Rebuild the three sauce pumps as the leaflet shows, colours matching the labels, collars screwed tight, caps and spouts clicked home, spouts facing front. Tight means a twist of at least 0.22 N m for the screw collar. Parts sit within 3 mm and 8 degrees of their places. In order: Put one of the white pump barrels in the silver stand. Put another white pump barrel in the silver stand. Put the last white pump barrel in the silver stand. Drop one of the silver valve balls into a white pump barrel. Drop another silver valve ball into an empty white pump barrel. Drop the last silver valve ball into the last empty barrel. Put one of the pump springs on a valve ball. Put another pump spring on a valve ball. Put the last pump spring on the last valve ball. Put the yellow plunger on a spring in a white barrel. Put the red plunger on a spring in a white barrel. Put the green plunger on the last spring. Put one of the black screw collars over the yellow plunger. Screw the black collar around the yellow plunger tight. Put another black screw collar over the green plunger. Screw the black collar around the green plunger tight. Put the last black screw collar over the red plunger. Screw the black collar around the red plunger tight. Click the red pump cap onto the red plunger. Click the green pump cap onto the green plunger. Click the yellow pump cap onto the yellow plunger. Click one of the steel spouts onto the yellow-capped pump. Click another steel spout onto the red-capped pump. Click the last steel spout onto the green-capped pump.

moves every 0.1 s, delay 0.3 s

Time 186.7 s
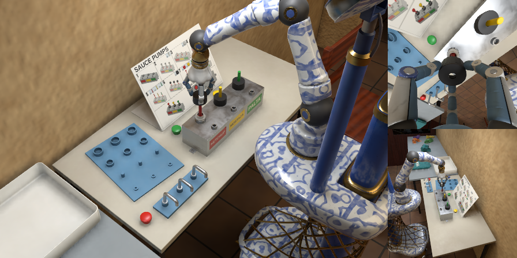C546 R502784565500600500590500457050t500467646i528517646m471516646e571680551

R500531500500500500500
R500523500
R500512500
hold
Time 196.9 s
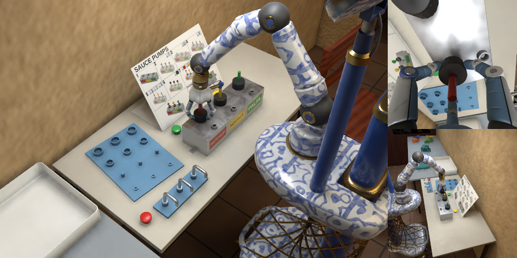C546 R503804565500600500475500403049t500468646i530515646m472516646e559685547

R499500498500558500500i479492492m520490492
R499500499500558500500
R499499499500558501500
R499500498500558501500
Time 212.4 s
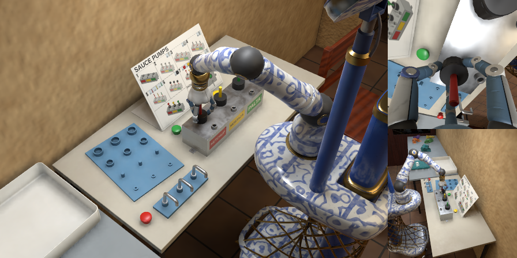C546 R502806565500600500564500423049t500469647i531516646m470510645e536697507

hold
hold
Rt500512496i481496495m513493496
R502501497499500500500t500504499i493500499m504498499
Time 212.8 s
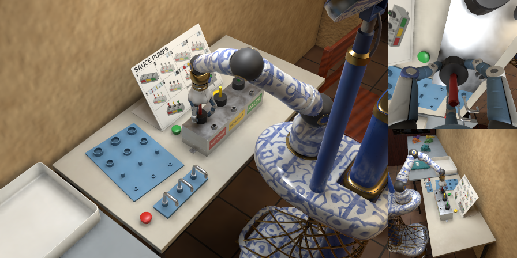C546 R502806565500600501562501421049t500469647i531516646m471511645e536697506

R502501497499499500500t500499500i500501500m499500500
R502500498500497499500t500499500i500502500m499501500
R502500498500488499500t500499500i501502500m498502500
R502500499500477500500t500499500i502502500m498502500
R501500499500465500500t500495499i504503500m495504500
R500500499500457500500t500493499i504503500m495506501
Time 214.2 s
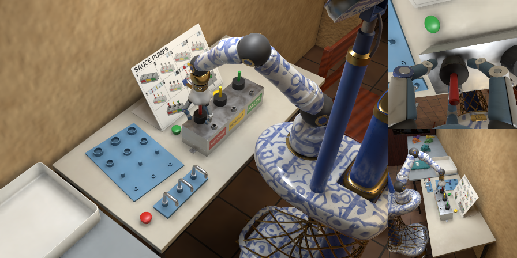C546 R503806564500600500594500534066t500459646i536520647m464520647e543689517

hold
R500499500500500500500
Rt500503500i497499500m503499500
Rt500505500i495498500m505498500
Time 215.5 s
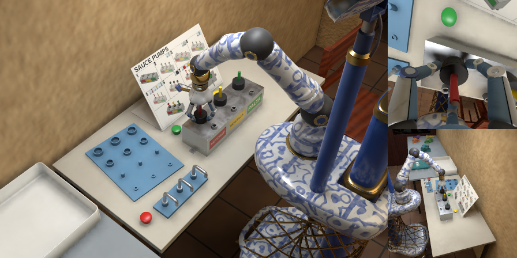C546 R503806564500600500580500559053t500468647i533518647m471517647e544689519

R500500500500528500500t500515494i478490492m520487491
R500500501500539500500i476492492m517486492e492507486
R500500501500547500500i474496492m514483493
R500500500500550500500i474501493m511478493
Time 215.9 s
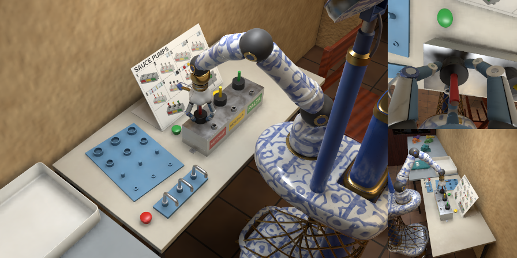C546 R503806564500600500589500545049t500470646i534514646m475518646e543689518

R501500499500551499500i474506493m509473492
R502500499500551499500i473510494m509472492
R501500498500553499500i473511494m508470492
R502501498500549500500
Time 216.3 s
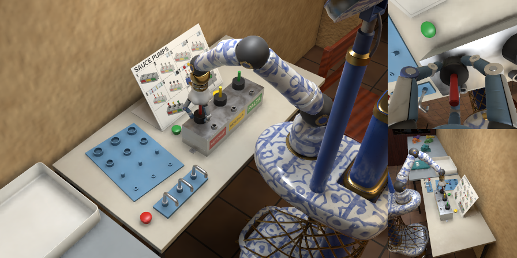C546 R502806565500600500598500482049t500470646i534505645m478525646e539693511

R501501498500532500500m513479492
Ri473500492m514489494
Ri475497492m515492494
hold
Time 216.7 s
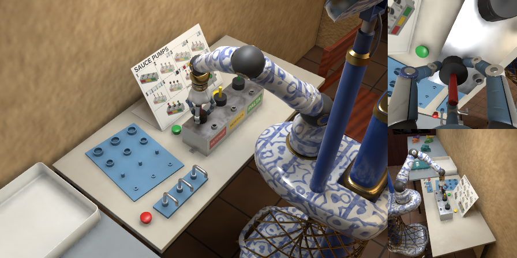C546 R502806565500600501566501425049t500468646i531518647m472509646e536697506

Rt500512496i481497494m512493495
Rt500504499i493499499m504497499
Rt500499500i500501500m499500500
R503500499499499499500t500499500i500501500
R502501499499496499500t500499500i501502500m498501500
R501501500500487500500t500499500i502502500m498501500
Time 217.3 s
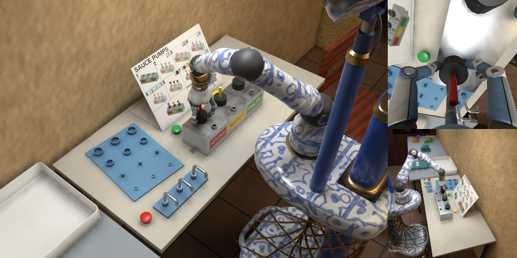C546 R502806565500600500562501421050t500467646i532517647m472511646e536697506

R501500500500477500500t500496500i505503500m494505500
R501499499500465500500t500494500i503503500m494507501
R500499500500457500500t500494500i501501500m496507501
R500499500500454500500t500498500m498506500
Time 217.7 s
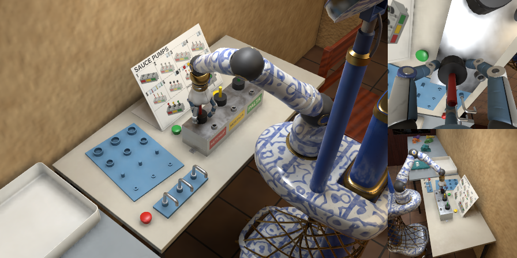C546 R502806565500600500571500429056t500464647i534519647m469511646e537696508

R500500501500453500500
R500499500500453501500
R500499500500452501500m500501500
R500499500500453500500e506494511
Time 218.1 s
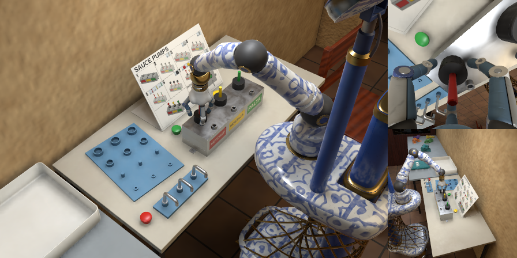C546 R503806564501600500598499483066t500459647i536520647m465519647e540692513

R500500500500456500500
R500500500500472500500
hold
hold
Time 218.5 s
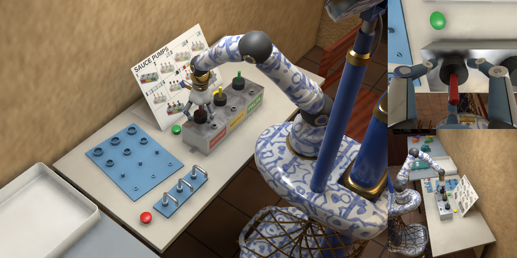C546 R503806564500600500587500549066t500459647i536520647m464520647e543689518

R500500500500500500500
hold
hold
R500499500500501500500t500503500i497499500m502499500
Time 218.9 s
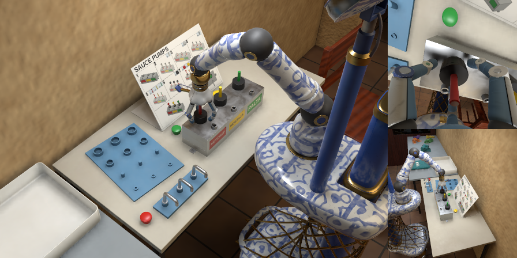C546 R503806564500600500578500563066t500459647i536520647m464520647e543689519

Rt500505500i495498500m504498500
R500500500500501500500t500505500i495498500m504498500
R500500500500502500500t500505500i495497500m504498500
R500500500500502500500t500505500i499499500m504498500
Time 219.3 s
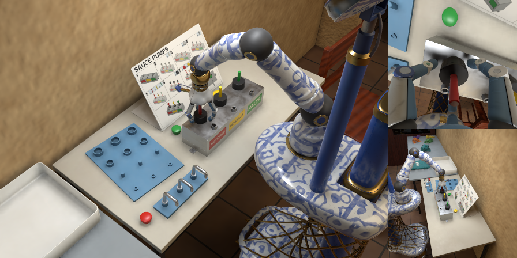C546 R503806564500600500578500562062t500461647i534520647m466520647e543689519

R500500500500503500500t500505500m504497500
R500500499500503500500t500505500m504497500
R500500499500505500500t500501500m501499500
R500500500500509500500t500505498i491495497m507496498
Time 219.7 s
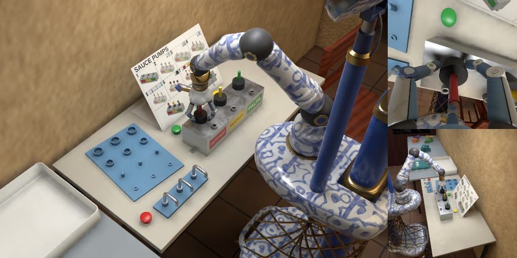C546 R503806565500600500580500560053t500467647i532518647m470517647e543689519

R500500501500516500500t500511496i482490494m514492495
R500500500500528500500t500515494i476488491m520488491
R501500500500539500500i476491492m518487492
R501500500500547500500i475495492m515484493
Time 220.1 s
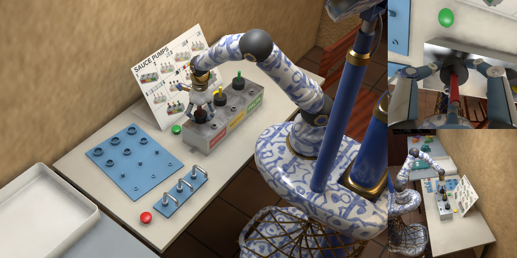C546 R502806564500600500587500549050t500469646i532516646m472518646e543689518

R501500499500550500500i473501493m512479493
R502500500500551500500t500514495i471506493m510477493
R502500499499552500500i471510493m509475492
R502500497499553499500i472514494m507470492
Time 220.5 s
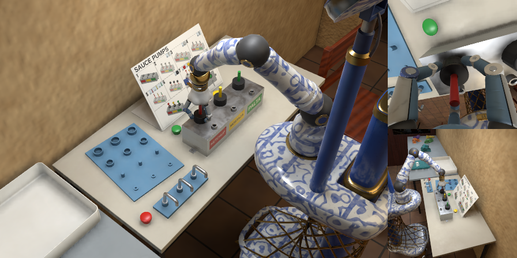C546 R502806565500600500600500490049t500470646i534506645m477523646e540692513

R501500497500549499500e490513482
R500500498500533500500
hold
Rt501517494i474500491m513486493
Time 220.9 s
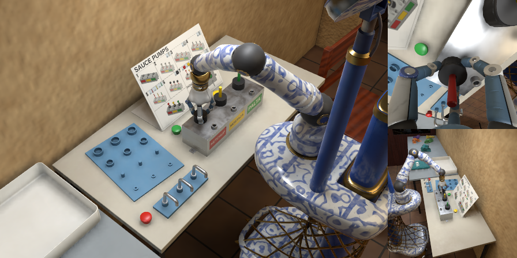C546 R502806565500600500570500429049t500468646i533511646m473517646e536696507

hold
Rt500513496i481496494m511491495
Rt500504499i493500499m504497499
R502501498500501499500t500499500i500501500m499500500
R502501498500500499500t500499500i500501500
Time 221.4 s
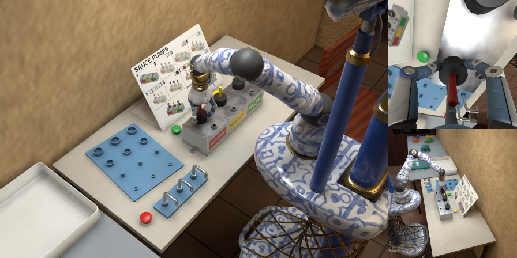C546 R502806565500600500562500421049t500468646i531516647m471511645e536697506

R501501499500497500500t500499500i501502500m498501500
R501500499500487500500t500499500i501502500m498501500
R501500499500476500500t500495500i504504500m495504500
R500500500500460500500t500494500m495506501
R500499500500447500500i502502500m496507501
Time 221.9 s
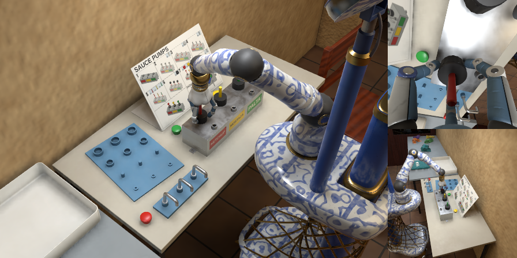C546 R502806565500600500565500424054t500464647i533517647m470512646e536697506

R500499501500440500500t500498500
R500499500500439500500m499503500
R500499500500439500500
R500499501500439500500m500501500
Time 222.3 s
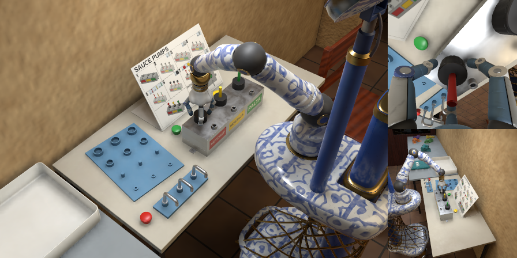C546 R503806564500600500597500476065t500459647i536520647m465518647e540692512

R500500501500439500500
R500500500500439500500
R500499500499439500500
R500499500499440500500
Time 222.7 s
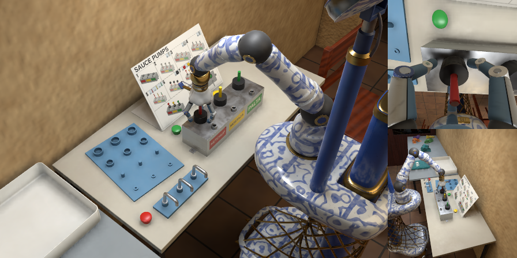C546 R503806564500600500580499560066t500459647i536520647m464520647e544688520

R500499501500439500500e508496514
R500500500500439500500
R500500500500439500500
R500499501500439500500
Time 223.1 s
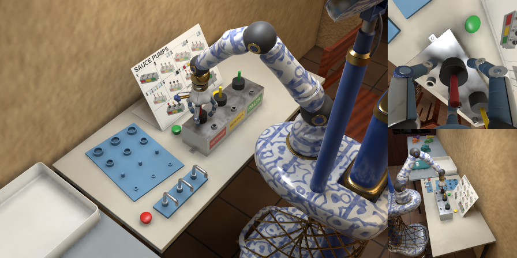C546 R503806564500600500505500600066t500459647i536520647m465520647e547686527

R500499501500439500500
R500500500500439500500
R500500500500439500500
R500500500500439500500
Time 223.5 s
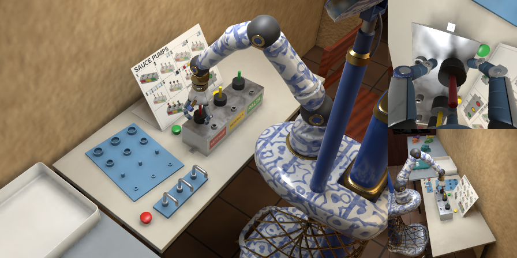C546 R503806564500600500426500567066t500459647i536520647m465520647e551685533

R500499500500439500500
R500499500500439500500
R500500501500439499500
R500500501500439499500
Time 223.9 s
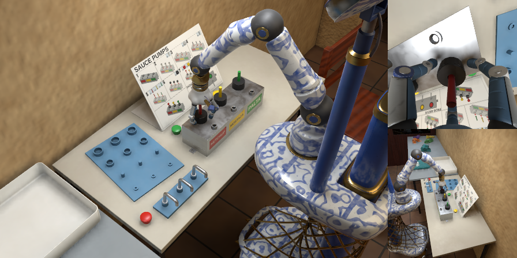C546 R503806564500600500401500485066t500459647i536520647m465520647e554685540

R500500500500439500500
R501500500500439500500e507501512
R501500500501440500500
R500500500501440500500
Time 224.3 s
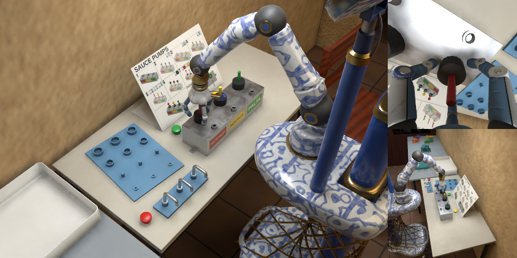C546 R502806565500600500450500414066t500459647i536520647m465520647e557685547

R500500500500439500500
R500500500500439499500
R500500500500440500500
R500500500500443500500
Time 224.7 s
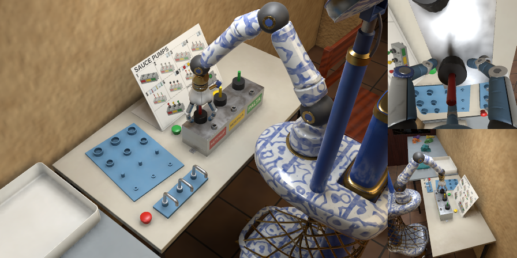C546 R503806564500600500534500406066t500459647i536520647m465520647e560686552

R500499501500463500500
R500500501500486500500
hold
hold
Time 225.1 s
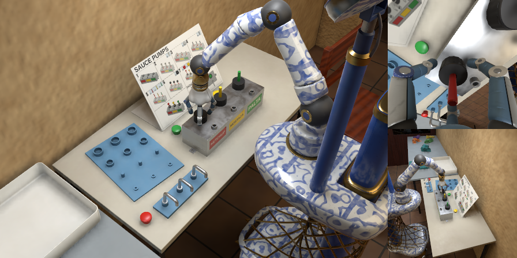C546 R503806564500600500592500462066t500459647i536520647m465520647e563688559

R500499500500501500500t500503500i497499500m502499500
R500499500500502500500t500505500i495498500m504498500
Rt500505500m504498500
R500500500500502500500t500505500i495497500m504498500
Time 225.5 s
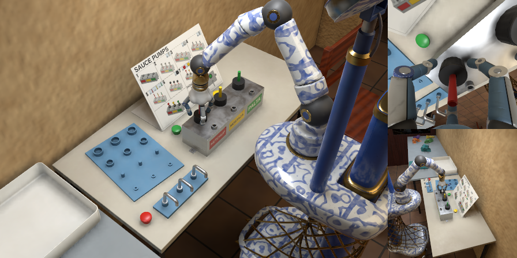C546 R503806564500600500594500466065t500459647i535520647m465520647e563689559

R500500500500502500500t500506500i495497500m504498500
R500500500500502500500t500506500i495497500m504498500
R500500500500503500500t500506500i500500499m504498500
R500500500500505500500t500503499i495497498m504498499
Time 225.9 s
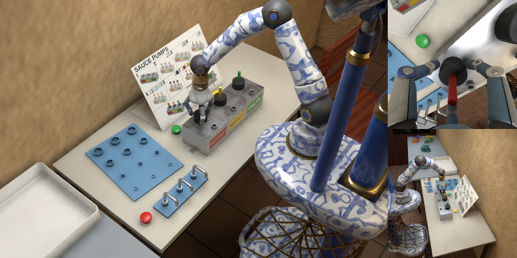C546 R503806565500600500593500464054t500466647i530518647m469518647e563688559

R500500499500509500500t500509497i487493495m511493496
R501500500500516500500t500514494i479489492m518488492
R500500500500528500500t500516494i477489491m519487492
R500499500500540500500i476492492m517486493
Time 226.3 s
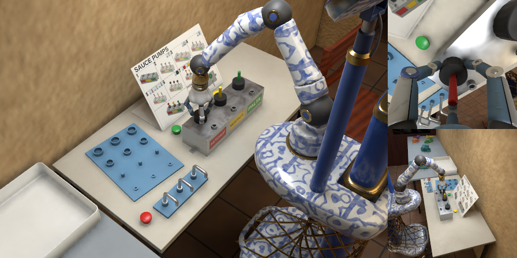C546 R503806564500600500590500457051t500468647i530516646m471518647e563688558

R500499499500550500500i475496492m514483493
R501499499500556501500i472502492m511479493
R500499498500560501500i472509493m509473493
R498499497500561501500i474513494m506468493
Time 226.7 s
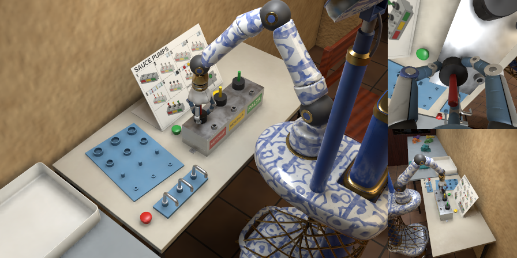C546 R503806565500600500557500418049t500469646i532505645m477525645e561687554

R497499498499561500500
R496499499499561500500
R498500500500561500500e490498481
R499500500500561500500
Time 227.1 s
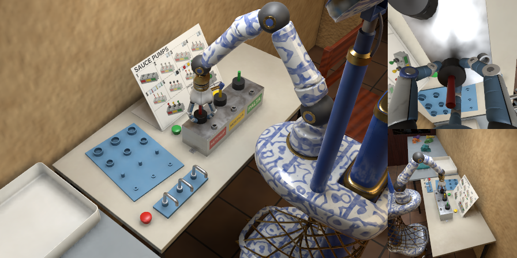C546 R503806564500600500477500403048t500467647i529511646m478524646e558685548

R500500499500560500500i479495493m508478493
R501500499500561500500i482492493m510481493
R501500499500561501500i483489493m513486493
R500500499499561501500t500518494m516490494
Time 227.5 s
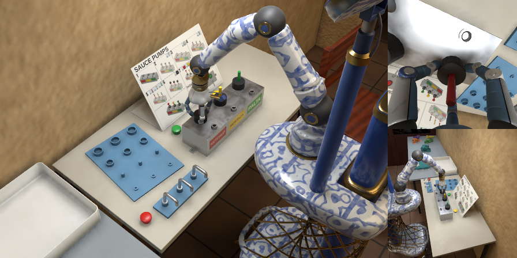C546 R502806565500600500412500452049t500466647i524522646m471512646e555685541

R499500498499560500500
R499500499500560500500i478496492m517488493
R499500499500561500500i475502492m515481491
R500500500499561500500i478502493m512475491
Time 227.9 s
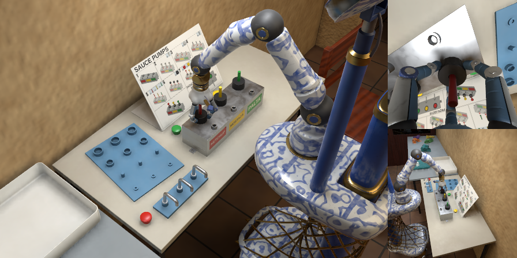C546 R503806565500600500406500534049t500468646i530511646m471517647e552685536

R502501500499561500500i480503494
R502501500500560500500e491504482
R503501499500560500500i484498495
R501500498500561500500i480499494
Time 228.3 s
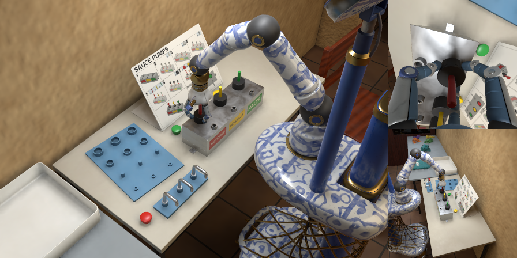C546 R502806565500600500463500593048t500468647i524516645m476525646e549686530

R501500498499561500500
R501501498499561500500i477501493
R502501499499561499500t500514495i474503492
R502501500500561499500
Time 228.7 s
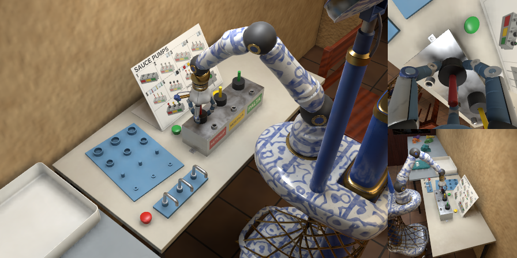C546 R502806565500600500545500589049t500470646i530513646m471520646e545687523

R503501500500561499500t501510496i471505491m520487491
R506501501500561499500t501507497m522494492
R508500500499560499500t500507498i476500493m521502495e489511480
R507501499499561499500t500508497i475501493
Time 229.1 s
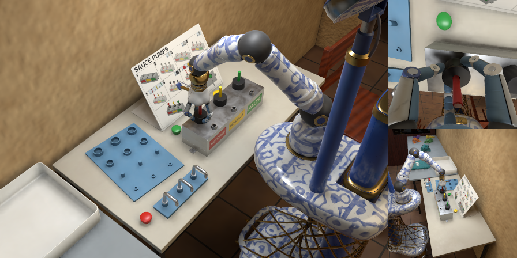C546 R501806564499600500597500525043t500476644i533504645m468504644e541691516

R507501498500561499500
R508500498500557498500m517491494
R507500496500537499500
R506501495500516499500
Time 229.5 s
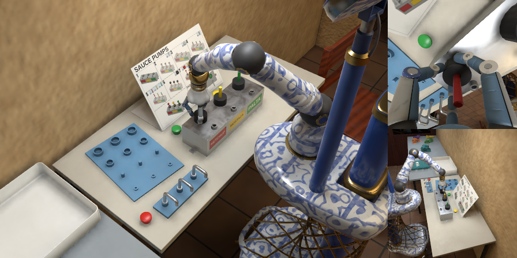C546 R501806565499600500583501445045t500474645i532492643m474519645e537695509

R506500493500505499500i482516498m515479493
hold
Rt500506497i488511498m514488495
Rt500502499i497502499m504494499
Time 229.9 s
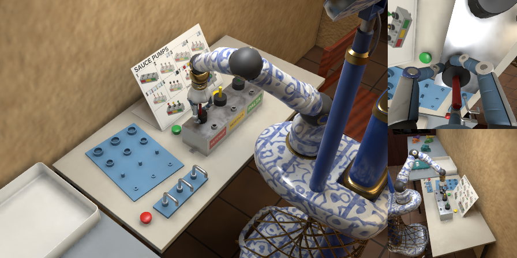C546 R501806567499600500562501421044t500475644i526489641m475527646e536697507

Rt500499500i501500500m499500500
Rt500499500i501501500
Rt500498500i502502500m498500500
Rt500498500i503502500m498500500
Rt500494500i506508500m494500500
Rt500489501i512519502m489499501
